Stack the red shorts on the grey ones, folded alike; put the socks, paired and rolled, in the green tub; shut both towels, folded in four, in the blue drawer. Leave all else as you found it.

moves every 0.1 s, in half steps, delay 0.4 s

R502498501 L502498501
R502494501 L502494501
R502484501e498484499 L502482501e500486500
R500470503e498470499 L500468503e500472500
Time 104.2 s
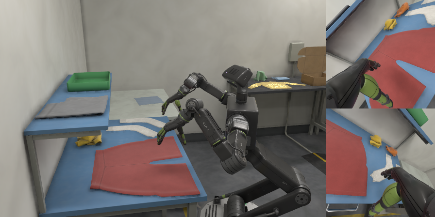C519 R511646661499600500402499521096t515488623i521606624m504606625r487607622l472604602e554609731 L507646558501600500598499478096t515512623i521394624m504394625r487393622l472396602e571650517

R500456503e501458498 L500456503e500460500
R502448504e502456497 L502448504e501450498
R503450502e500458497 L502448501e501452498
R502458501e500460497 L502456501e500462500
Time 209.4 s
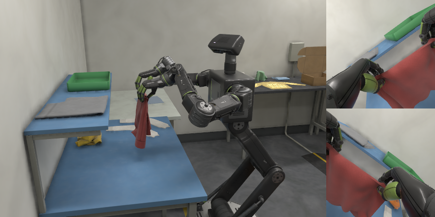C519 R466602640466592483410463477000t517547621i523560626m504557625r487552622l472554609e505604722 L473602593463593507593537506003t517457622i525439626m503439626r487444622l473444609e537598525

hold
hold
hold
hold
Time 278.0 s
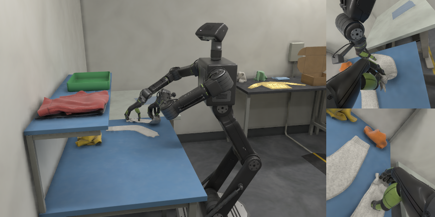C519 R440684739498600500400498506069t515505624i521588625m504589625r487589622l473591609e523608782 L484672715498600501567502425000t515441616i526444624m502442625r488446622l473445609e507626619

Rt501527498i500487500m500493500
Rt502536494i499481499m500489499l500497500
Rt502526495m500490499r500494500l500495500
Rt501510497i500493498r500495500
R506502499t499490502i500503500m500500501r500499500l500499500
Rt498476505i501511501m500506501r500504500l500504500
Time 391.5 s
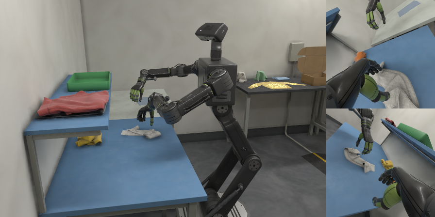C519 R450650750490597476467474409051t515514624i521580625m504580625r487581621l472582610e534604790 L471666679495600506565507424067t514495624i521412625m504412625r488411622l472409608e508618583

L532504466504500505500t500497500i500503500r500503500l500501500
L528508471504500505500t500488500i500506500m500504500
L526510474505500504500t500501500i500500499m501500500r500503500l499498499
L522512476505500504500t500501500i500501500m500501500l499498499
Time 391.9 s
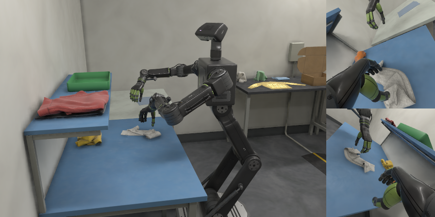C519 R450650750490597476467474409051t515514624i521580625m504580625r487581621l472582610e534604790 L474667676494600507565509424066t515494624i521413625m504413625r488412622l473412610e510619579

L518512481505500504500t500503500m500502500r499502500l499499499
L514512488505500504500i500501500l499500499
L510514490505500504500m500501500r500502500l499497498
L505518494505500504500t500494500i500504500m500501500l499497498
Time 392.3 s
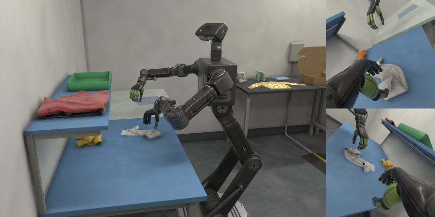C519 R450650750490597476467474409051t515514624i521580625m504580625r487581621l472582610e534604790 L480668670491599510564514425053t515485624i521418625m504416625r488415622l473417611e517622571

L504522495504500505500t500499500i500501500r500502500l499494498
L502526497504500505500t500493499i500504500m500503499r500501500l499497498
L502532497505500504500t499500500i500501500m500501500r500501500l499496498e514516498
L504536498505500504500t500501500i500500501m500501500r500501500l499499498e516516499
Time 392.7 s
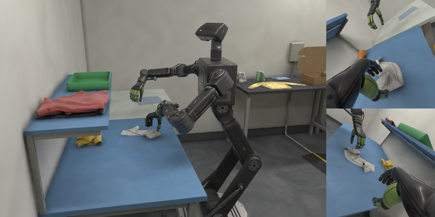C519 R450650750490597476467474409051t515514624i521580625m504580625r487581621l472582610e534604790 L482671667488598514564518425056t515489624i521418625m504418625r487417622l473420611e521625567

L504534498505500504500i500499500l499498498
L502522497503500502500
L501506498
hold
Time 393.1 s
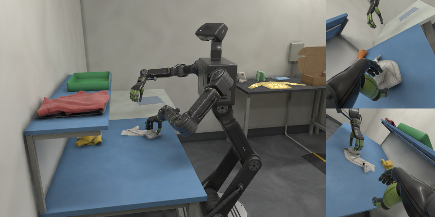C519 R450650750490597476467474409051t515514624i521580625m504580625r487581621l472582610e534604790 L483676667485598517563522426049t515484624i521421625m504419625r487419622l473419611e525628566

hold
L501498498
hold
L501498498502500501500t500496500i500502500m500501500r500506500l500506500
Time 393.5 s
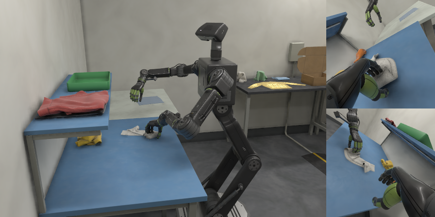C519 R450650750490597476467474409051t515514624i521580625m504580625r487581621l472582610e534604790 L483683666484597519563525426051t515486624i521420625m504419625r488419622l472417609e528631566

L500498500503500502500t501485498i500508499m500504499
L499500502505500504500t500496500i500505500m500505500r500504500l500504500
L499500502504500505500t500493499i500504500m500503500r500503500l500503500
L499498502505500506500t501484496i500509499m500506499r500504500l500504500
L499498502506500505500t503466489i499518496m500510498r500505500l500505500
L500500500506500505500t504462484i499522494m500513497r500505500l500504500
L500500500506500505500t503474488i499517495m500511498r500506500l500505500
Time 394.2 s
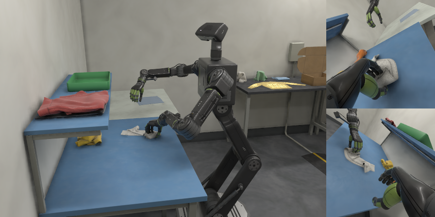C519 R450650750490597476467474409051t515514624i521580625m504580625r487581621l472582610e534604790 L482683667482596521562528427038t516477624i521426625m504423625r488425622l472423609e529632566

L499500502507500507500t502483493m500508499r500506500l500507500
L499500502509500509500t501490496i500513497m500506499r500506500
L499498502510500507500t501489496m501506499r500505500l500505500
L500498500510500507500t500493497i500512497r500504500l500504500
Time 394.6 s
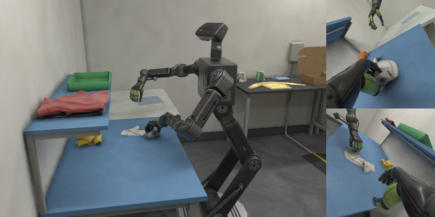C519 R450650750490597476467474409051t515514624i521580625m504580625r487581621l472582610e534604790 L482683668479594525561533428008t517456618i520435623m504432623r488429622l472427609e531634566

L499500502510498510500t501488495i500514496m500506498r500503500
L500500500513498512500t501488495r500503500l500503500
L500500500515500513500t502477488i500519493m500509497
L500502500517500514500t503473486i499522492m501510497
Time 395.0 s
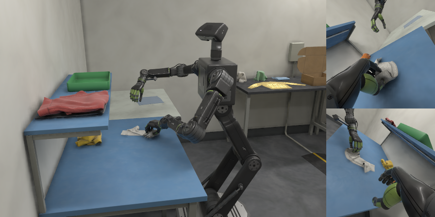C519 R450650750490597476467474409051t515514624i521580625m504580625r487581621l472582610e534604790 L481683669474591531559541430007t517457620i520435624m504435624r488436622l472434609e535637566

L500502500513500512500t503473485m501510496
Lt503475486m501511496r500502499l501501500
Lt502479489i500522493m500510497r500503499l501502500
L501498498t501483492i501519494m500509497
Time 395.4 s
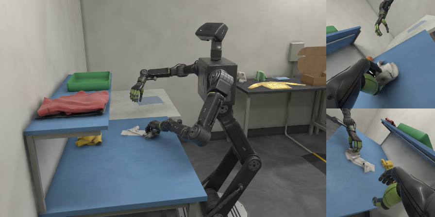C519 R450650750490597476467474409051t515514624i521580625m504580625r487581621l472582610e534604790 L480683670467586539556552435006t517457620i521436625m504436624r487439622l472438609e542642567

Lt501487495i501517495m500508498l500502500
Lt500491497i500514496m500507498r500503500l500502500
Lt499495499i499511497m500505499
Lt499497499i499509497
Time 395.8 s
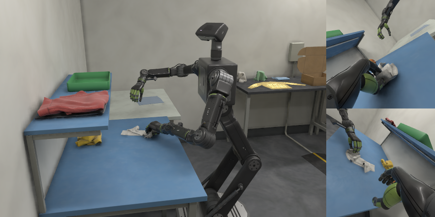C519 R450650750490597476467474409051t515514624i521580625m504580625r487581621l472582610e534604790 L480683670462581544553558438005t517456620i520435626m504437625r487441622l473439609e547646568

Lt499498500i499508498m501503499l500501500
Lt499499500i500506498
Lt499499500i500505499
Lt499499500r500501500
hold
Lt499493498i499507498m500503499
L501496498t500490497i499508498m500504499r500501500
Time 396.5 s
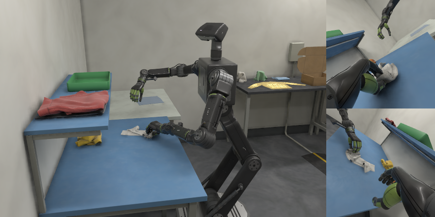C519 R450650750490597476467474409051t515514624i521580625m504580625r487581621l472582610e534604790 L480683670462581544553558438009t517463624i521439626m504439625r487444622l473442609e547646568

Ll500501500
L501496498t500490497r500502500
Li500508497
Ll500501500
Li500509497m500504498
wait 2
L503496500
L504482498490500493500m500504499
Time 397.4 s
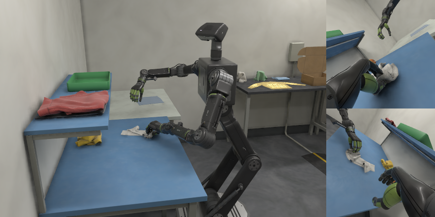C519 R450650750490597476467474409051t515514624i521580625m504580625r487581621l472582610e534604790 L480682670462581544553558438007t517462624i521440626m504440625r487445622l472444609e547646568

L505470494480498483500
L507472487476496478500
L512480484476496478500t500489496e435442488
L516482477476498478500r500501499e444444489
L519486470475498477500
L522490462475496477500
